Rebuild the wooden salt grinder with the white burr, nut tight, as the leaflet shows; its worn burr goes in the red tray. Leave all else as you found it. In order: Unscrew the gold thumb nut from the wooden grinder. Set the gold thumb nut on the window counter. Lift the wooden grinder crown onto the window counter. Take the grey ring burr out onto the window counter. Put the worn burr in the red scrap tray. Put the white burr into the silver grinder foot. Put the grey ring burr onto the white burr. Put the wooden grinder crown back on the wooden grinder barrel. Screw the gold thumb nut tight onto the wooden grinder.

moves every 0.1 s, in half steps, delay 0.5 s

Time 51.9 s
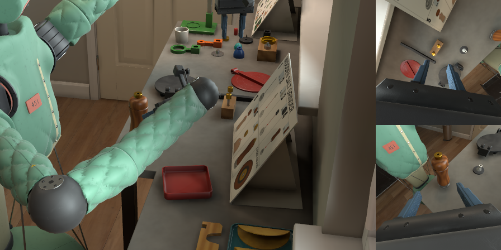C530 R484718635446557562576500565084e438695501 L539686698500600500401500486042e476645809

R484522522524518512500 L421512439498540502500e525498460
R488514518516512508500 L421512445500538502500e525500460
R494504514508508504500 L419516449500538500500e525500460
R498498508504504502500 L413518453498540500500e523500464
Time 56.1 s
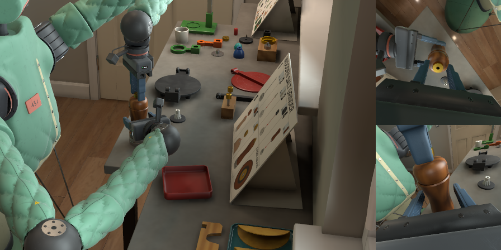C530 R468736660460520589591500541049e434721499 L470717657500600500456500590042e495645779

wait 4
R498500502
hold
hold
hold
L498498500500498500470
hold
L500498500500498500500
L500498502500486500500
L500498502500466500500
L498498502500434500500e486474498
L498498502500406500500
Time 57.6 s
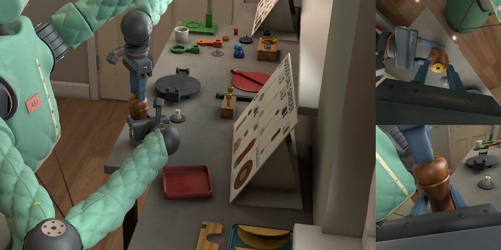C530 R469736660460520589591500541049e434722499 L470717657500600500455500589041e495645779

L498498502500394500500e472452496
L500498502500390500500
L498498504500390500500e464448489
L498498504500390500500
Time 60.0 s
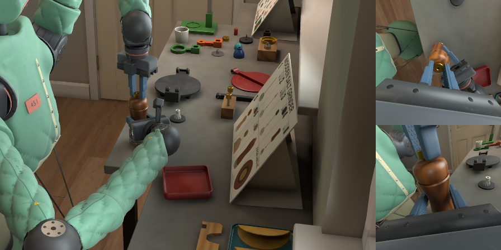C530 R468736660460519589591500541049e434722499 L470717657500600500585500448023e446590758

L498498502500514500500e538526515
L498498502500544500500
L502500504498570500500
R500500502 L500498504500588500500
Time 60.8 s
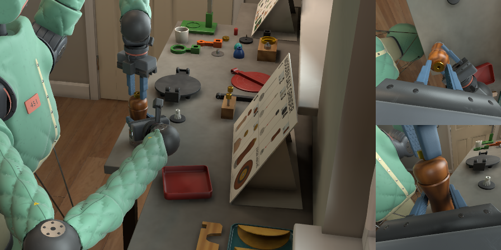C530 R468736660460519589591500541049e434722499 L469717657500600500577500436033e453595763

L498498502500614500500e564570517
L498500502500612500500
L498498502500614500500e554568513
L498500502500614500500
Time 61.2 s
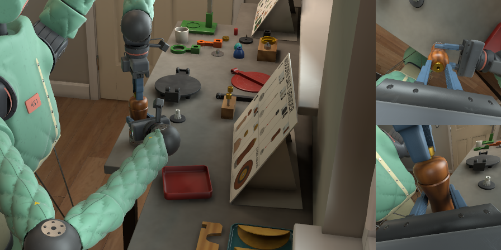C530 R468736660460519589591500541049e434722499 L470716657500600500516500401033e468608772

L498498502500612500500e546564507
L498498502500614500500
L498498502500614500500e540560503
L498498502500612500500
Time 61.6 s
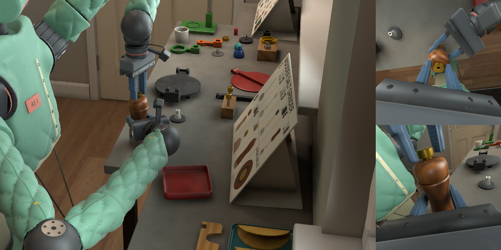C530 R468736660460519589591500541049e434721499 L470716657500600500439500421033e480622776

L498498502500614500500e536560501
L498498502500614500500
L498498502500614500500e534558499
L498498502500614500500
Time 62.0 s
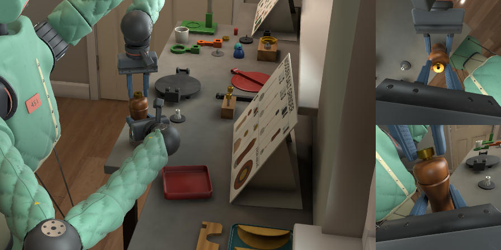C530 R468736660460519589591500541049e434722499 L470717657500600500400500491033e489635778

L498498502500614500500e528554494
L498500502500614500500
L498498502498614500500e524556494
L498498502498612500500
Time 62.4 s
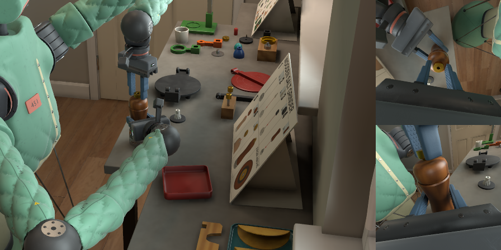C530 R468736660460519589591500541049e434722499 L470717657500600500425500567033e496646779

L498498502500614498500e524554494
L498500502500614498500
L498498502500612500500e520552492
L498498502500612500500
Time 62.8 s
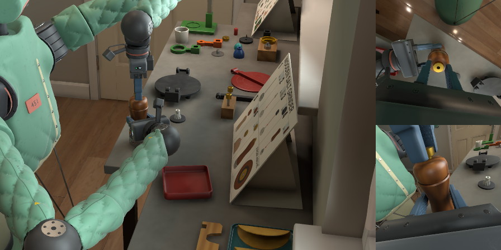C530 R468736660460519589591500541049e434722499 L470717657500600500508500600033e503659778

L498498502500614500500e518554490
L498500502500584500500
L498498502500540500500
hold
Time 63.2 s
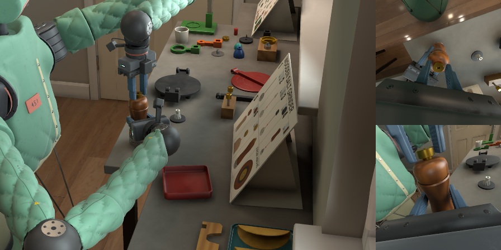C530 R468736660460519589591500541049e434722499 L470717657500600500579500562033e507669776

L498498502500500500484
hold
hold
hold
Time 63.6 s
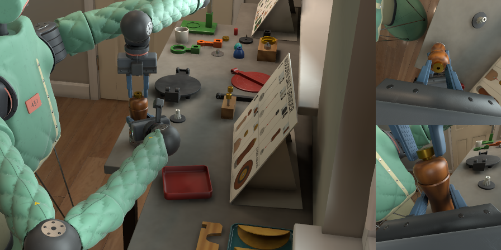C530 R469736660460519589591500541049e434722499 L470717657500600500600500501033e510676775

hold
L498496502500470500500e496492506
L498496502500426500492
L498496502500398500500e486464512
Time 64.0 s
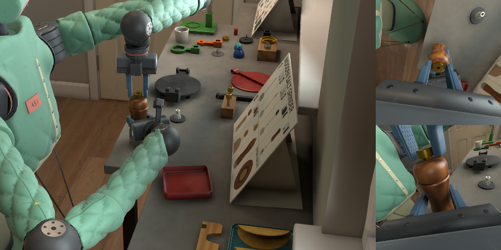C530 R468736660460519589591500541049e434722499 L470717657500600500600500497027e510677774

L498496502500388500500
L498496502500388500500e484460510
L498496502500388500500e482458510
L498496502500388500500
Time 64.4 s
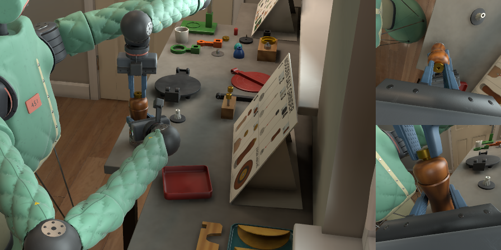C530 R469736660460519589591500541049e434722499 L470717657500600500600500505022e509675775

L498496502500388500500e480458506
L498496502500386500500
L498496502500386500500e478454504
L498496502500384500500
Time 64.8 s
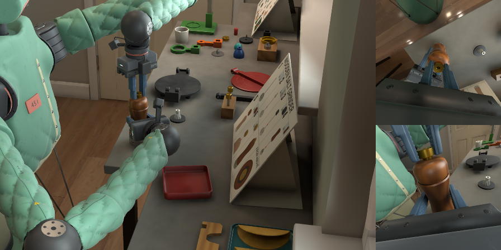C530 R468736660460519589591500541049e434722499 L470717657500600500560500580022e505664777

L498496502500384500500e476452500
L498496502500388500500
L498496502500388500500e474452498
L498496502500388500500
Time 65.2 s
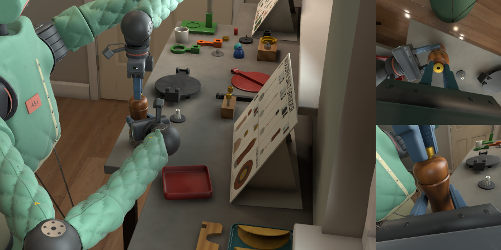C530 R468736660460519589591500541049e434722499 L470717657500600500494500600022e501656778

L498496502500386500500e470450494
L498496502500386500500e466448493
L498496502500388500500e466448491
L498496502500386500500e464448489
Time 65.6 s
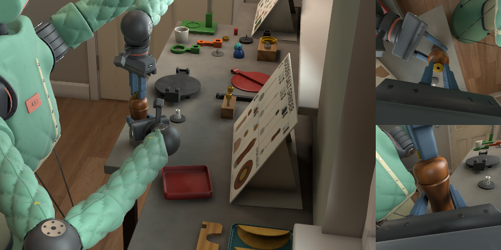C530 R468736660460519589591500541049e434722499 L470717657500600499422500562022e496646779

L498496502500384500500e462444485
L498496502500386500500e460444483
L498496502500386500500e456444481
L498496502500386500500e452442477
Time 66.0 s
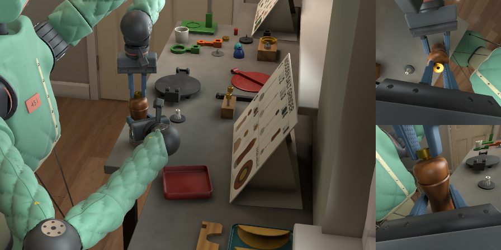C530 R468736660460519589591500541049e434722499 L470717657500600500401500486022e489634778

L498496502500388500500e450442473
L498496502500386500500e446438469
L498496502500386500500e441438463
L500496502500386500500
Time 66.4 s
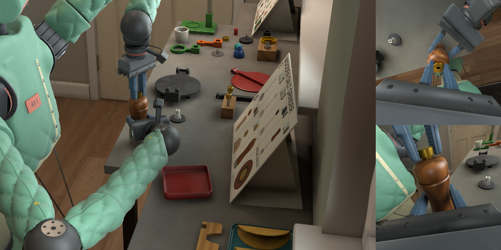C530 R469736660460519589591500541049e434722499 L470717657500600500453500412022e477618775

L500496502500388500500e433438453
L500496502500414500500
L498496502500460498500
L500496504
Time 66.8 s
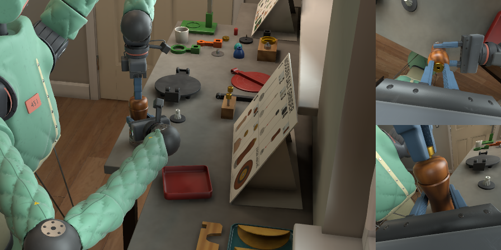C530 R468736660460519589591500541049e434722499 L470717657500600500521500402022e468608771

hold
hold
hold
L498496502500500500511
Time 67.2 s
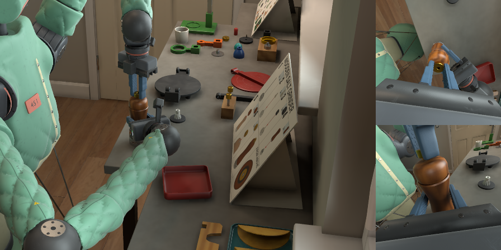C530 R468736660460519589591500541049e434722499 L470717657500600500583500444022e453595763

Le522512500
Le526516504
hold
L498498502500510500500e532524506
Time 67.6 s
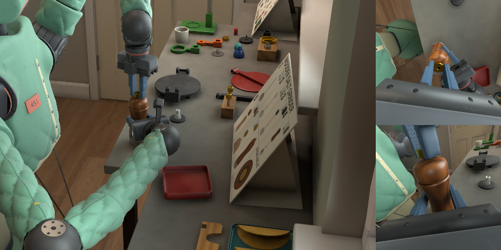C530 R468736660459520589591500541049e434722499 L470717657500600499585500448022e452594763

L498498502500540500500e556544521
L498498502500568500500
L500498504500586500500
L498498502500598498500e570566525
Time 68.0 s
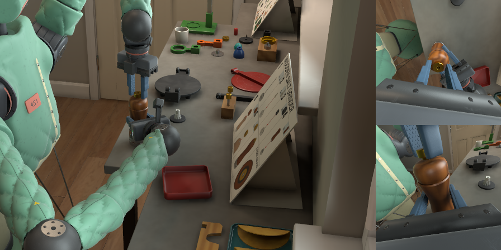C530 R468736660459519589591500541049e434722499 L470716657500600499585500448033e454596765

L498498502500606500500
L496498502500612500500e566570519
L498500502500614500500
L498498502500612500500e558568513
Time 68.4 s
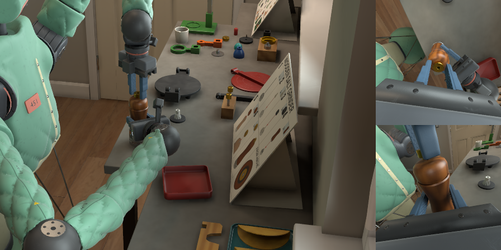C530 R468736660460519589591500541049e434722499 L470716657500600500563500422033e465605770

L498500502500614500500
L498498502500612500500e550566509
L498498502500614500500
L498498502500614500500e544562505
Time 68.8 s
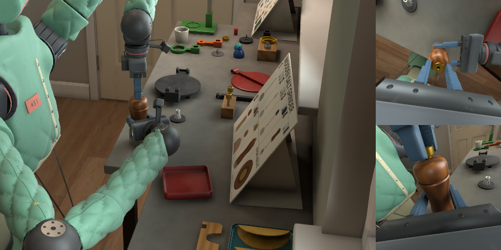C530 R469736660460519589591500541049e434722499 L470716657500600500500500400033e475616775

L498500502500612500500
L498498502500612500500e538560501
L498498502500614500500
L498498502500614500500e534560501
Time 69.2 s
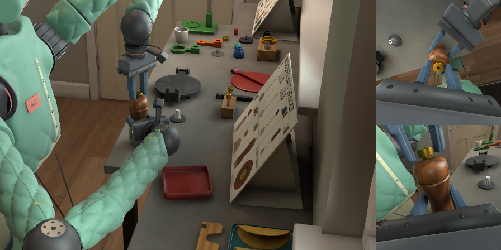C530 R469736660460519589591500541049e434722499 L470716657500600500420500440033e487632778

L498500502500614500500
L498498502500612498500e530554498
L498498502500616500500
L498498502500614500500e528556496
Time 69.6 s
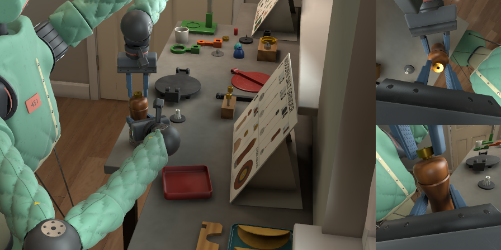C530 R469736660460519589591500541049e434722499 L470716657500600500400500506033e493641779

L500500502500614500500
L498498502500612500500e524552496
L498498502500610500500e518542496
L498498502500608500500e512530498
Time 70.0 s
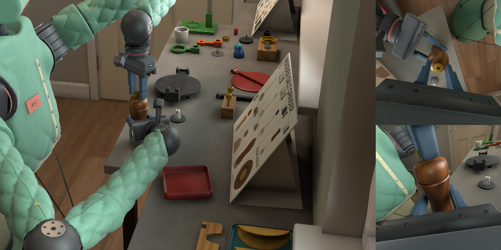C530 R469736660460519589591500541049e434722499 L470716657500600500437500578033e499652778

L498498502500606500500e514536498
L498498502498608500500
L498498502498610500500e520556494
L498498502500614500500
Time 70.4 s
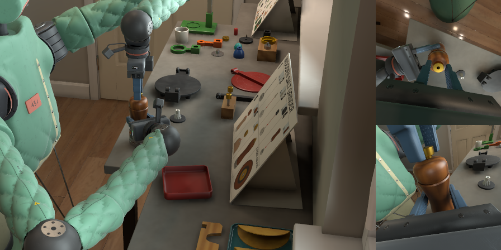C530 R469736660460519589591500541049e434722499 L470716657500600500514500599033e504662777

L498498502500600500500e514542490
L498500502500558500500
hold
hold
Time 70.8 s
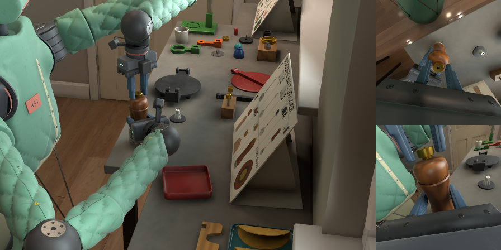C530 R469736660460519589591500541049e434722499 L470716657500600500580500560033e507669776

L498498502500500500484
hold
hold
hold
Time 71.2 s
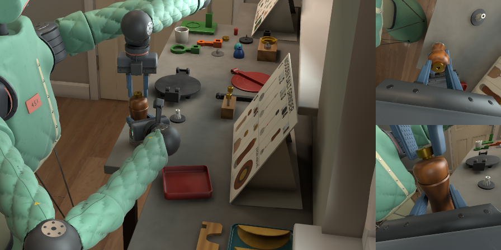C530 R469736660460519589591500541049e434722499 L470716657500600500600500497033e510676774

hold
hold
L498496502500486500500
L498496502500444500490
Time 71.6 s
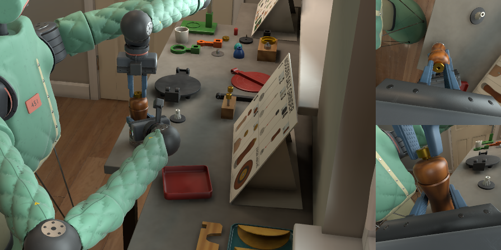C530 R469736660460519589591500541049e434722499 L470716657500600500600500497024e510676774

L498496502500406500500e490474512
L498496502500390500500e484460512
L498496502500388500500
L498496502500388498500e484460510
L498496502500386498500e482456510
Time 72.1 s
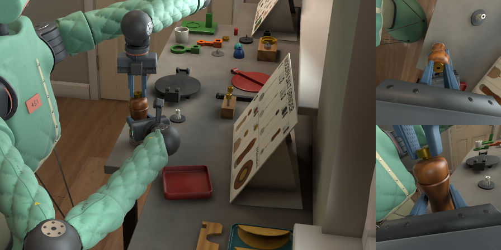C530 R469736660460519589591500541049e434722499 L470716657500600500600500505024e510676774

L498496502500386500500
L498496502500388500500e480458506
L498496502500386500500
L498496502500386500500e476454504
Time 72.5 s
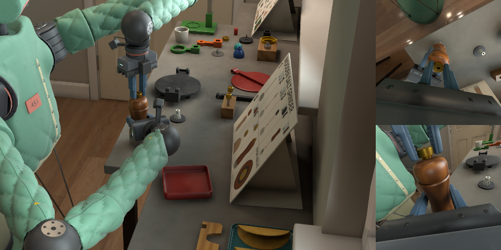C530 R469736660460519589591500541049e434722499 L470716657500600500567500574024e507668776

L498496502500388500500
L498496502500386500500e476452502
L498496502500386500500
L498496502500386500500e472452498
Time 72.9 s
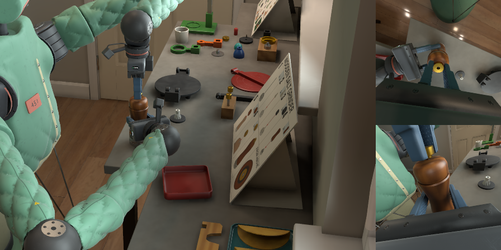C530 R469736660460519589591500541049e434722499 L470716657500600500491500600023e502658778

L498496502500388500500
L498496502500388500500e470450496
L498496502500386500500
L498496502500386500500e466446489
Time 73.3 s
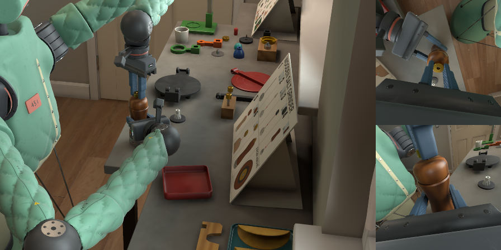C530 R469736660460519589591500541049e434722499 L470716657500600500421500561022e497647779

L498496502500388500500
L498496502500386500500e458444485
L498496502500386500500
L498496502500388500500e454442479
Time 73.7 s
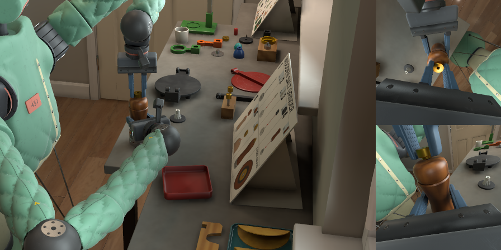C530 R469736660460519589591500541049e434722499 L470716657500600500404500473022e488633778

L498496502500388500500
L498496502500386500500e446438471
L498496502500388500500e443436465
L498496502500386500500
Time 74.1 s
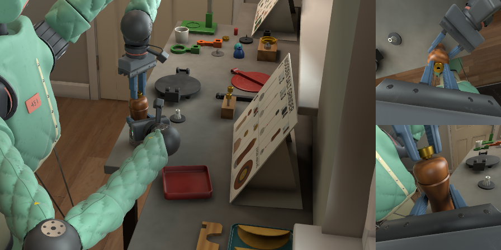C530 R469736660460519589591500541049e434722499 L470716657500600500455500411022e478620776

L498496502500386500500e435438455
L500496502500400500500
L500496502500442500500
hold
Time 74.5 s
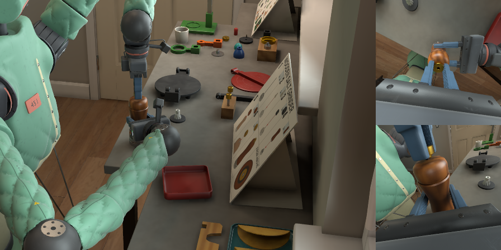C530 R469736660460519589591500541049e434722499 L470716657500600500524500403022e470610772

L500496504
hold
L498496502500500498511
Le514508496
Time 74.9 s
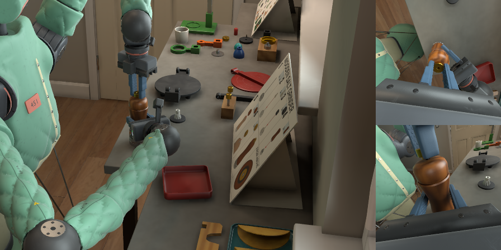C530 R468736660460519589591500541049e434722499 L470716657500600500585500447022e453595764

L498494502500510500500e538528513
L500496504500540500500e564550527
L500500504500566500500
L498500502500584500500
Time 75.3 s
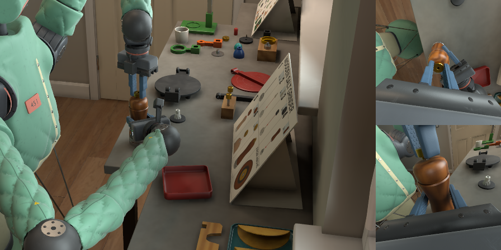C530 R469736660460519589591500541049e434722499 L470716657500600499585500448022e453596764

L496498500500600500500e570566523
L498498502500608500500
L498498502500612500500e566570521
L498498502500612500500
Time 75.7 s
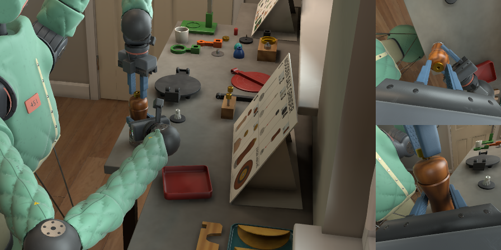C530 R468736660460520589591500541049e434722499 L470716657500600500574500433033e459600768

L498498502500614500500e558568513
L498498502500614500500
L498498502500612500500e550566509
L498500502500614500500
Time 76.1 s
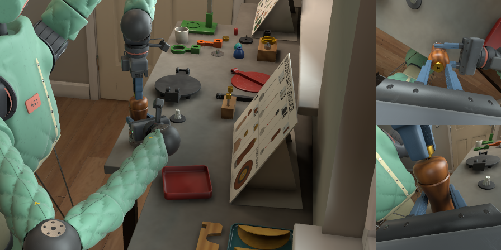C530 R469736660460519589591500541049e434722499 L470716657500600500511500401033e472613774

L498500502500612500500e542562505
L498498502500614500500
L498496502500612500500e538560503
L498498502500612500500
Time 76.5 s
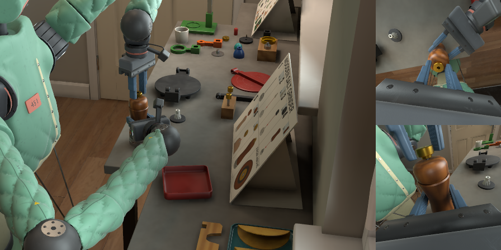C530 R469736660460519589591500541049e434722499 L470716657500600500434500425033e483626777

L498500502500614500500e534556499
L498500502500612500500
L498498502500612500500e530556498
L498498502500612500500
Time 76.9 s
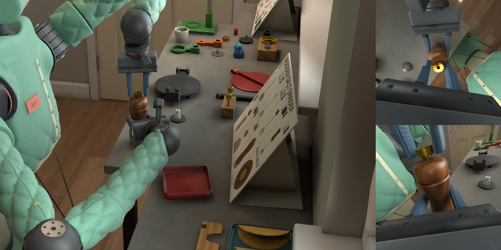C530 R469736660460519589591500541049e434722499 L470716657500600500400500497033e491638779

L498498502500614500500e528556496
L498498502500614500500
L498498502500614500500e526556496
L498500502500612500500e516538498
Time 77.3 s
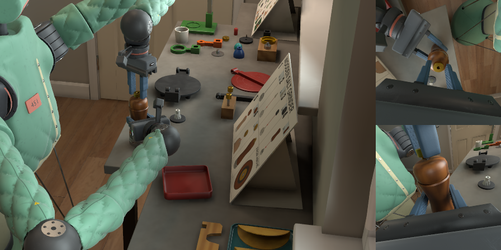C530 R469736660460519589591500541049e434722499 L470716657500600500430500571033e498649779

L498498502500608500500e512530498
L498498502500608500500
L500498502498606500500e518550494
L500498502498610500500
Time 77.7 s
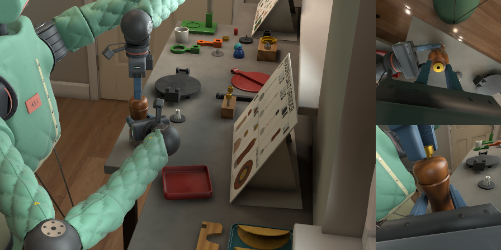C530 R469736660460519589591500541049e434722499 L470716657500600500504500600033e503660778

L498498502500612500500e518550492
L498500502500600500500
L498498502500560500500
hold
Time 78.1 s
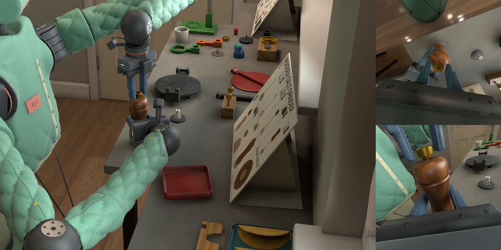C530 R469736660460519589591500541049e434722499 L470716657500600500580500559033e507669776

hold
L498498502500500500484
hold
hold
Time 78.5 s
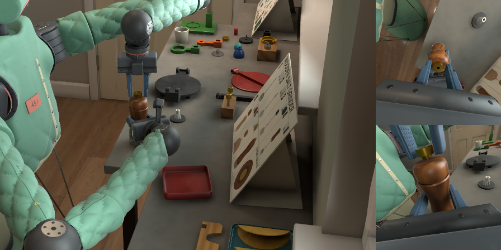C530 R469736660460519589591500541049e434722499 L470716657500600500600500500033e510676775

hold
L498498502500486498500
L498496502500444498500e494482508
L498496502500406500490
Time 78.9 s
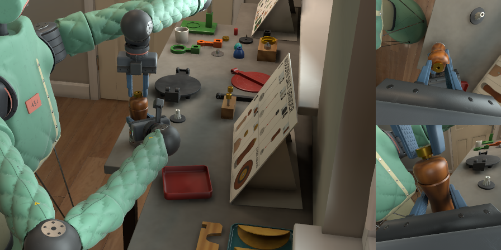C530 R469736660460519589591500541049e434722499 L470716657500600500600500497024e510677774

L498496502498388500500e484462516
L498496502500388500500
L498496502500386500500e482456512
L498496502500386500500
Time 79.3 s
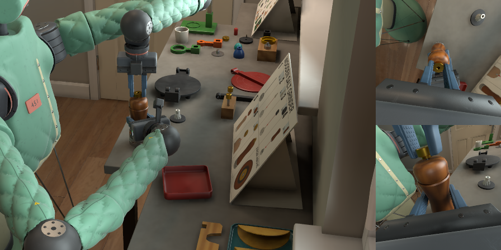C530 R469736660460519589591500541049e434722499 L470716657500600500599500513024e509675774

L498496502500386500500e480456510
L498496502500386500500
L498496502500384498500e478454508
L498496502500388498500e478454506
